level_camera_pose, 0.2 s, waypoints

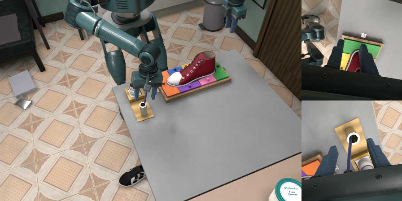R -68 799 673, -16 99 -6, -97 -17 -20, 56. L 317 725 1000, 0 100 1, 35 1 -94, 30. Base. Camera 1647, -4 77 63, 100 6 0
R483700418484599494403483480056 L579681500500600501535501406030 B500500500

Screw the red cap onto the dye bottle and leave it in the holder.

R484693419484599494403484480056
